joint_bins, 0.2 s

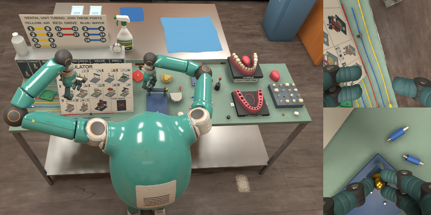R joints 92 43 -63 99 -93 97 -55, 462 -65 98, 1 0 -100, 63 -77 1, 6, tips 0 -11 145, 12 12 146, -12 12 146. L joints 117 106 -64 124 -53 108 -153, 289 331 310, 0 0 -100, -91 41 0, 32, tips 0 25 129, 12 -24 130, -12 -24 130. Torso joints 462. Base. Camera -617 119 1387, 57 -15 -81, -17 -98 6

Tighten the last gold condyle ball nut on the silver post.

127 127 130 127 128 129 211 0 128 128 128 128 128 128 128 128 128 128 128 128 128 128 128 128 64 128 128 128 128 128 128 128 128 128 128 128 128 128
